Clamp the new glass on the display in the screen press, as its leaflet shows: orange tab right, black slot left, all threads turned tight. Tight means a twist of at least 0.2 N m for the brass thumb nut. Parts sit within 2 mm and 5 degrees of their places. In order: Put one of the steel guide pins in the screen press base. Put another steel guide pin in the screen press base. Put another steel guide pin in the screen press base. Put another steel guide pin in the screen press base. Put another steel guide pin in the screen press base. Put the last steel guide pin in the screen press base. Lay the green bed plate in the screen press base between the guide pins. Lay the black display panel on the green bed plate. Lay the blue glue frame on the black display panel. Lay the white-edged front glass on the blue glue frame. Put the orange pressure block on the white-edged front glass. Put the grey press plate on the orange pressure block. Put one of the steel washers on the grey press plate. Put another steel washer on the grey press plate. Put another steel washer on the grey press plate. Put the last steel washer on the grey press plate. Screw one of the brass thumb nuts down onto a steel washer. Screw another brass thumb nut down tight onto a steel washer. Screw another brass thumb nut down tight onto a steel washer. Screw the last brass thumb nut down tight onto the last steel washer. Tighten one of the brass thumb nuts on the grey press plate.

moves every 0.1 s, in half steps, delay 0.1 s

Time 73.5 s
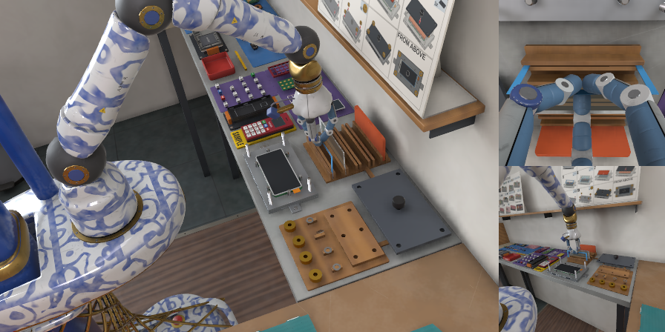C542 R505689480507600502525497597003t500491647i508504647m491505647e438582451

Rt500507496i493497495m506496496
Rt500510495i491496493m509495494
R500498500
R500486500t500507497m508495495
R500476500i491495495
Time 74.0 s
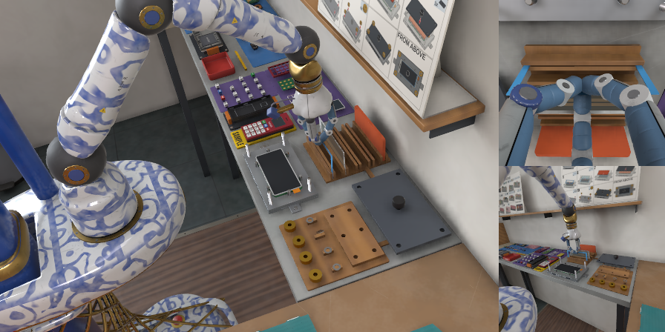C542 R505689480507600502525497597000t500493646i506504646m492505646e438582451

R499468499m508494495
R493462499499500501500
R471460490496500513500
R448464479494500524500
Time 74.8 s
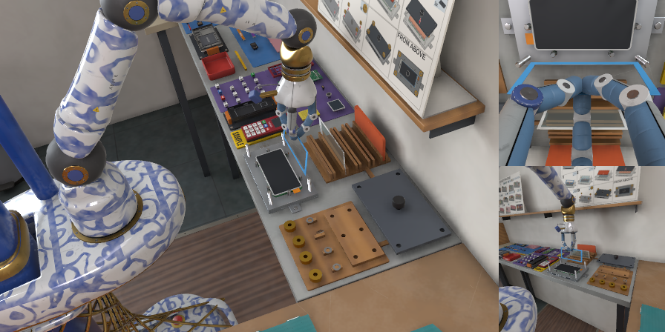C542 R490679475484599495524509597000t500493646i506503646m492505646e433578449

R460522487494500527500
R473516491496500519500
R487508496t500508495i490494493m510494494
R496502499499500504500t500506497i492495495m508495496
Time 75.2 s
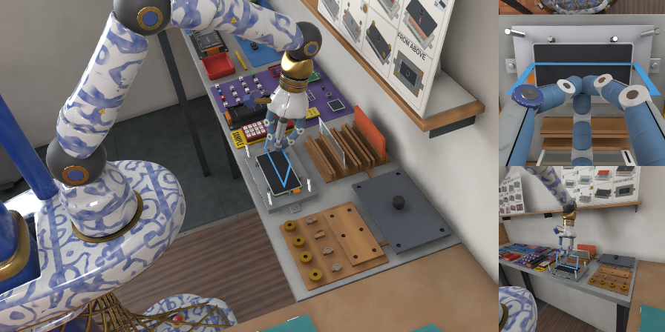C542 R481683472468594491522517596000t500493646i506503646m493505646e438581450

hold
Rm508494495
R497500500
R489506498496500504500t500507496
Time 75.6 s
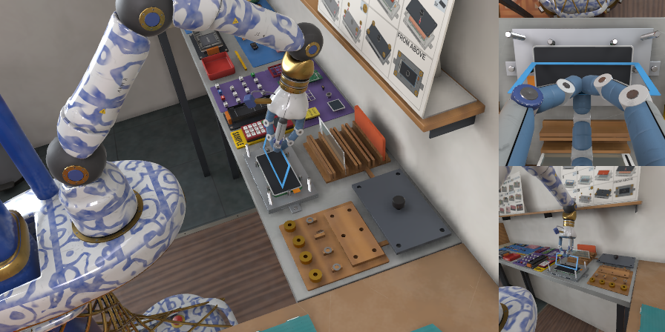C542 R481683472467594490522518596000t500493646i506503646m492504646e438582450

R481510494493500507500m508495495
R483514495495502506500
R487514496497502503500
R491512497499500501500
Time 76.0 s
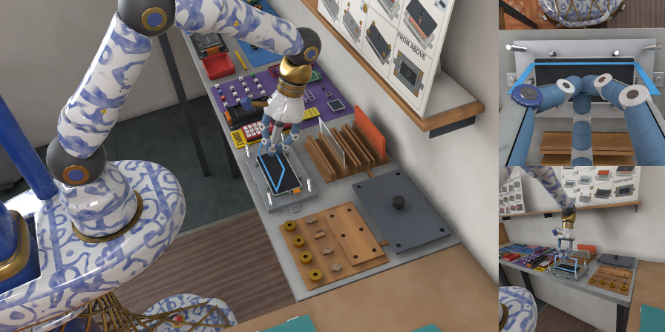C542 R478686471464592487522522595000t500493646i506503646m492505646e439583451

R494508497t500505497i493497496m506496496
Rt500502499i498499499m502499499
Rt500499500i501500500m499500500
Rt500499500i501501500m499500500
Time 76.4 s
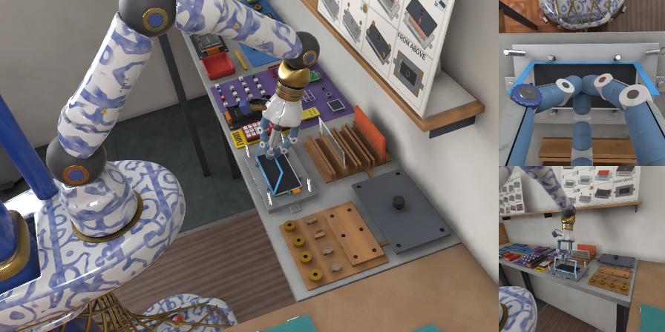C542 R477687470463592487522522595001t500492646i507504646m492505646e439583451

Rt500498500i502501500m499501500
Rt500498500m499501500
hold
hold
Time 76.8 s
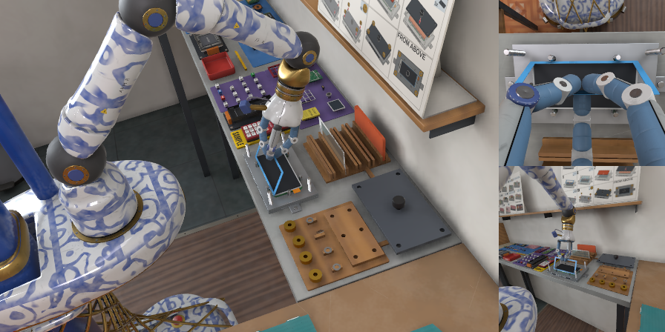C542 R477687471463592487522522595005t500490646i509504646m490506646e439583451

Rt500497500i503502500m498501500
R496500499t500496500
R493500499501500499500t500497500i503502500
R497502500503500497500t500496500i504503500m497502500
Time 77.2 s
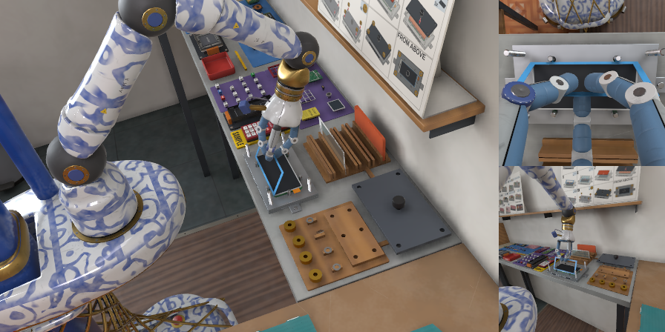C542 R476687470463592487522522595010t500486646i511506646m488507646e439583451

R503504500503500497500
R507508501t500495500i504503500m496502500
R507510501503500497500t500497500
R509512503t500495500i504503500m495502500
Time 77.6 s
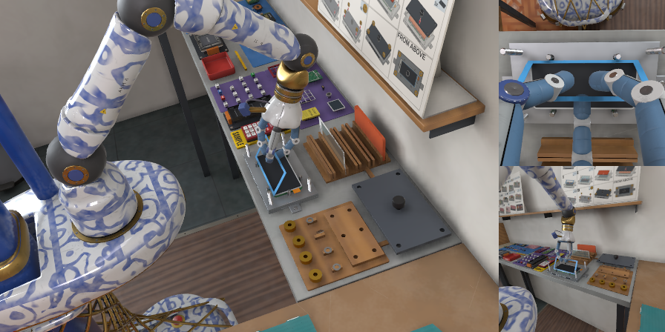C542 R477688471465593488522520595019t500482646i515509646m485509646e439583451

R507512501501500496500t500497500i503502500m497502500
R507514501t500495500i505503500m495503500
R504514501501500499500t500497500i503501500m497502500
R504516501t500495500i505503500m495503500
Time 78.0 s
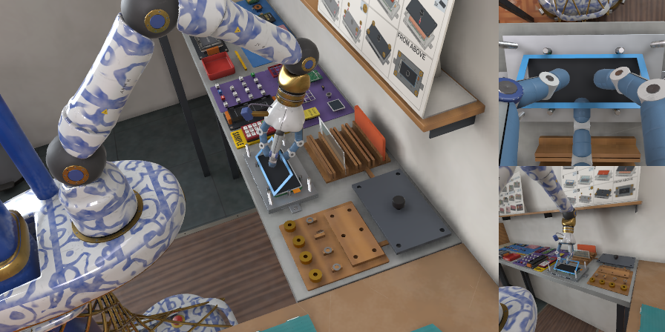C542 R479691471467594489522519596029t500477646i519512646m481511646e440584451

R501514501501500499500t500496500
R500508500
hold
hold
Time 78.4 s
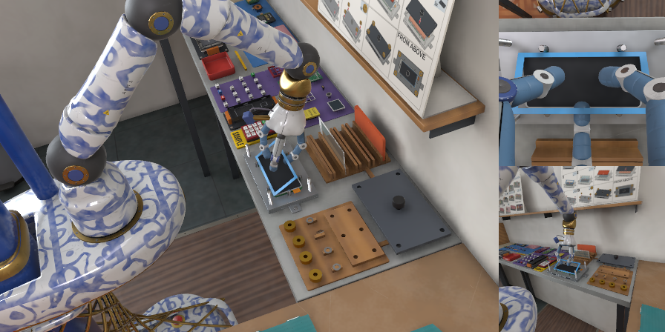C542 R479694471467594490523518596038t500473646i523514646m477514646e441585451

R500500500
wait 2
R500500503t500497500i503501500m497502500
R500506503
R499510501t500497500
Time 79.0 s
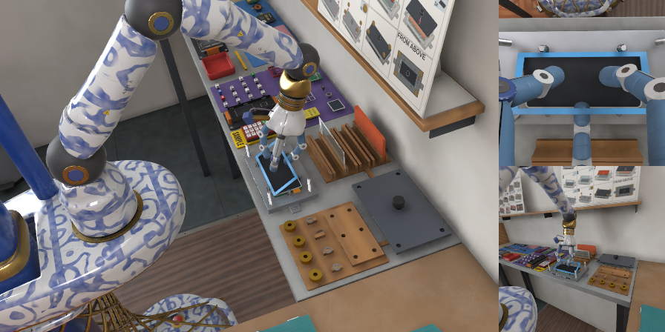C542 R479694472468594490523518596042t500471646i525514646m475514646e441585451

R499512499t500497500i503502500m497501500
R499510499m498501500
R504506501
R510504504
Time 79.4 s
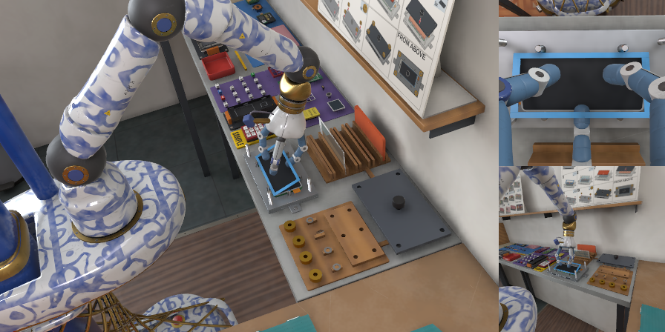C542 R479696472468594490523518596048t500468646i528516646m472516646e442586451

R513502504
R511500502
R510500501
R509502503
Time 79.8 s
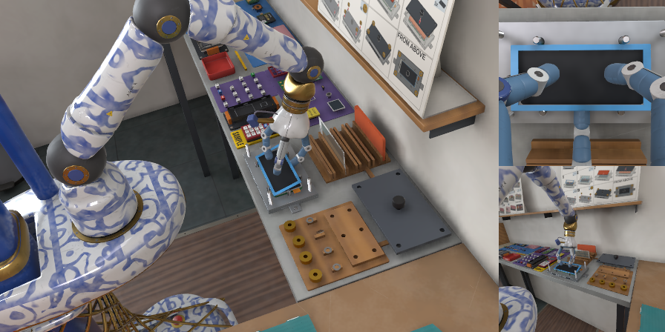C542 R481697472467594490523518596049t500467646i528516646m472516646e444587452

R507504501
R506506503
hold
hold
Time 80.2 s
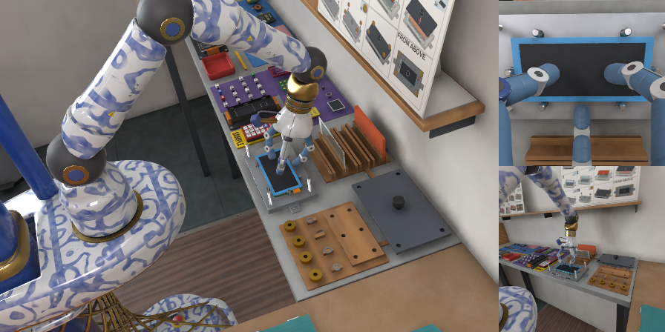C542 R483698473467594490523518596049t500467646i528516646m472516646e445589452

hold
R504472501t500502500i498499500m502499500
R511444502501500499500t500508500i494496500m507496500
R521428506503500491500t500512500i490494500m510494500
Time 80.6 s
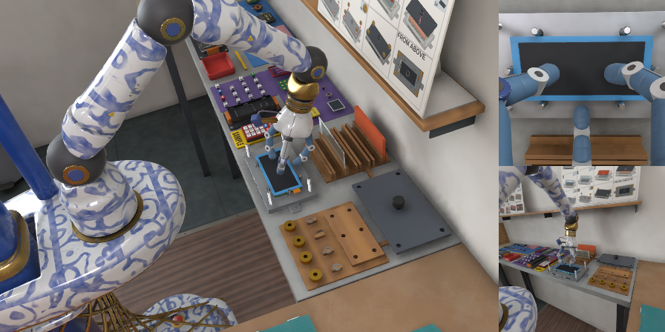C542 R483696473468594490523518596049t500468646i528516646m472516646e444588452

R533428509505500483500t500512500i490494500m510494500
R539446511508500474500i490495500m509495500
R540470510507500469500t500503499i496498498m505497498
R541486511509500467500t500501500i499499500m501499500
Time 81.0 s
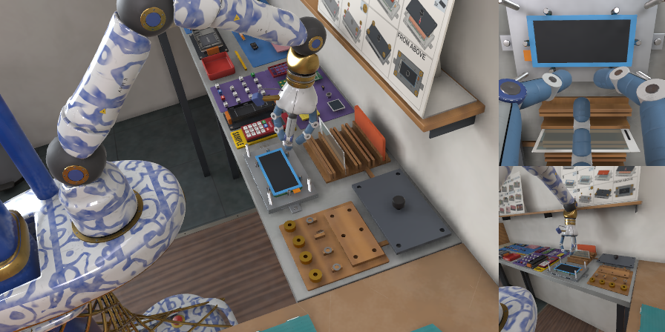C542 R490682475479598494524512596023t500481646i517510647m483510647e438582450

R544492514510500466500i499499500m501500500
R553498517510500466500t500504498i494497498m506497498
R557502521509500467500t500501500i499500500m501500500
R550508519506500476500t500501500i499500500m501499500
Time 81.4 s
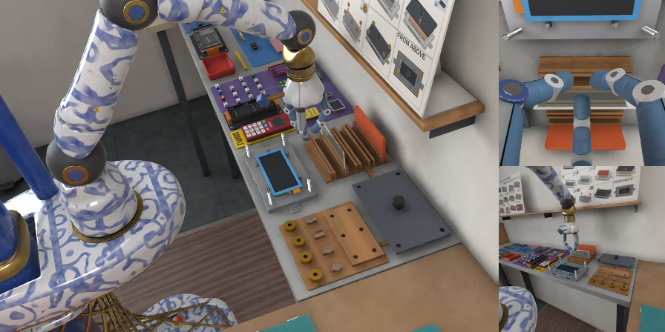C542 R500680478503600500526499597017t500483646i514508646m486508646e433578449

R536508514504500484500t500504499i496497498m504497498
R520506508t500499501i501500501m499500501
Rt500503499i497498499m504498498
Rt500499501i502501502m497502502
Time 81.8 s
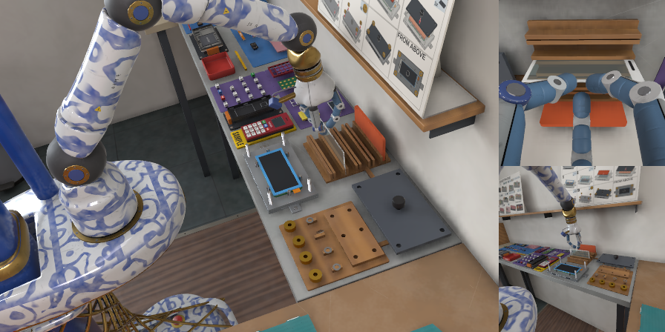C542 R509681481515599503525493596011t500486645i511507645m489506645e435579450

hold
R500502500
R507514501
R513528504
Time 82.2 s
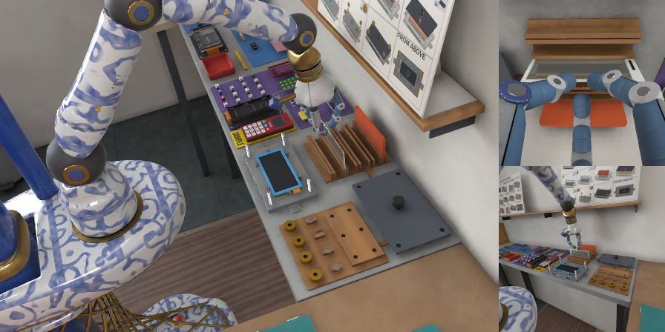C542 R509682481515599504525493596014t500485646i513507646m487508647e435579451

R513532504
R509526503
R503520500
R500518500t500502500i498499500m503499500
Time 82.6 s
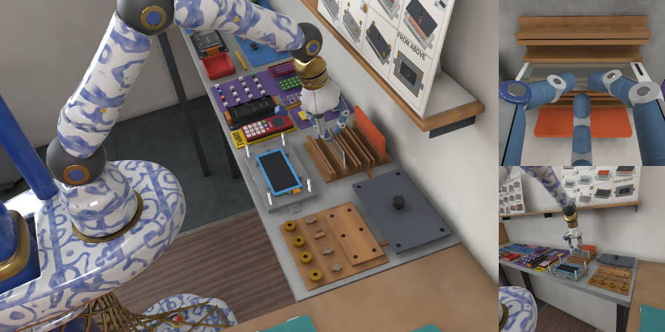C542 R511688482515599504525493596015t500485646i513507646m486508647e438583452

R500512500t500504500i496498500m504498500
R501504501t500504500m505497500
Rt500504500i496497500m505497500
Rt500504500i496497500m505497500
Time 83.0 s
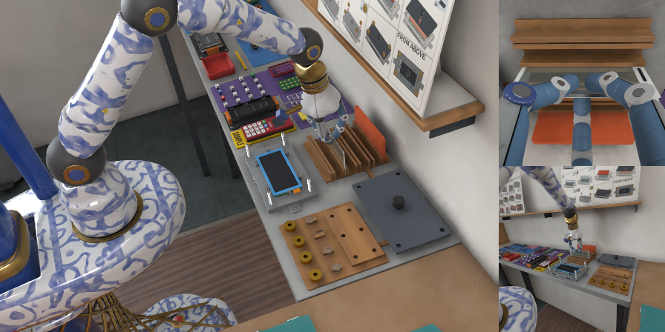C542 R511690482515599504525493596007t500489646i510506647m490506647e440584452

R500500500t500504501i496497500m503498500
Rt500499500i495498500m500500499
Rt500503498i495498497m507496496
Rt500507495i490496493m513493492
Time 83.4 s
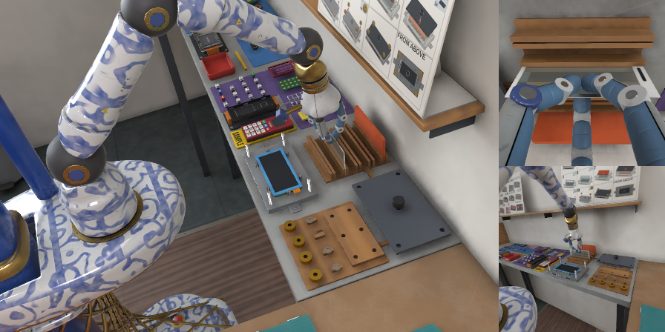C542 R511690482515599504525493596003t500490647i507503648m491505648e440584452

Rt500511494i487493490m516491490
R500498500
R500488500
R500476500i488495492
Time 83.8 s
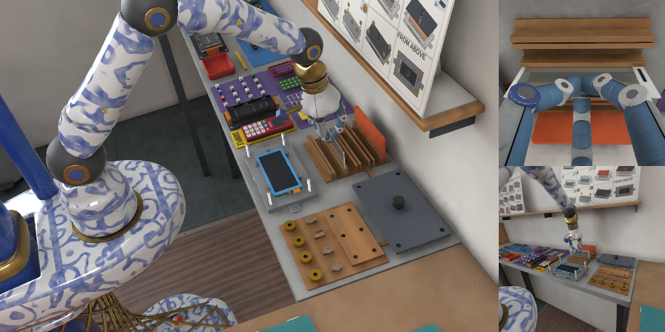C542 R511690482515599504525493596000t500492646i506502646m493504647e440584452

R500470500i488494492
R494466497
R474458490497500509500
R448452482495500520500
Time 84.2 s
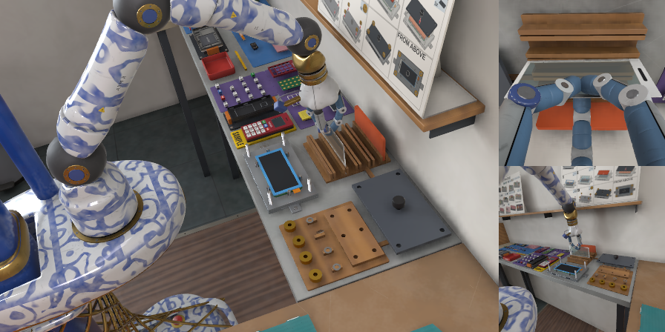C542 R510683482515599503525493596000t500492646i506502646m493504646e437581451

R434468477493500529500
R430486476491498533500
R433502476490500534500
R434512477490500534500
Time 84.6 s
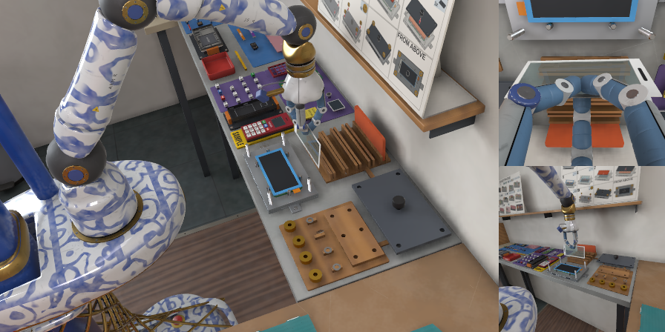C542 R494678476493600497525505597000t500492646i506502646m493504646e433578449

R440522482490500534500
R447526483491500533500
R460522487494500527500
R474514492495500517500
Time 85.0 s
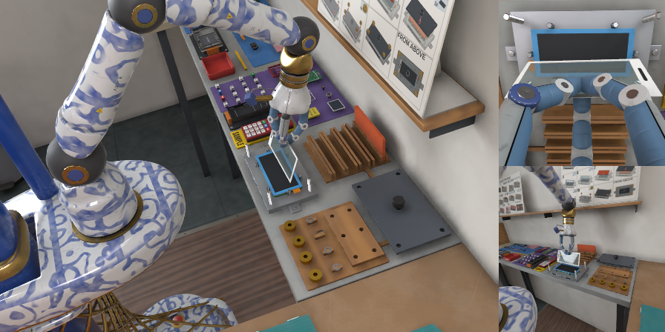C542 R484682473473596492523515596000t500492646i506502646m493504646e436580449

R487506496497500509500
R496502499t500508496i487494492
hold
hold
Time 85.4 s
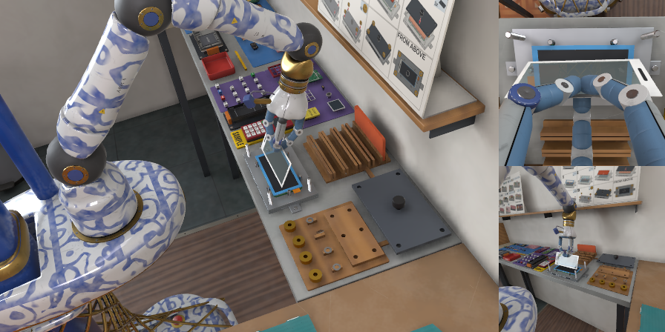C542 R481683472468594490523518596000t500492646i506502646m493504646e438582450

R489508498497502497500
R476516494496504496500
R477516495498502496500
R486514498500502497500
